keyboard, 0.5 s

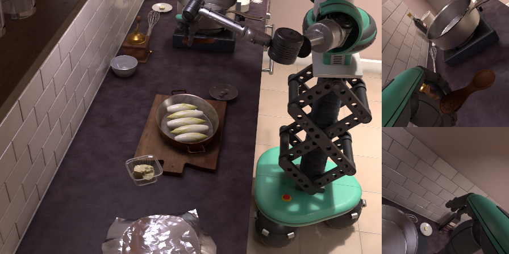R 182 749 2198, -33 94 11, -89 -35 29, 96, tips 15 -12 123, 21 106 124, 4 106 125, -13 107 122, -28 104 102. L 20 967 1757, -8 99 9, 9 9 -99, 32, tips 15 -22 124, 24 -68 125, 6 -69 125, -10 -43 56, -22 -42 51. Camera 1176, 2 62 79, 100 -3 0

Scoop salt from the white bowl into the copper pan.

L> a49 r23 s4 k1 q19 j5 x15
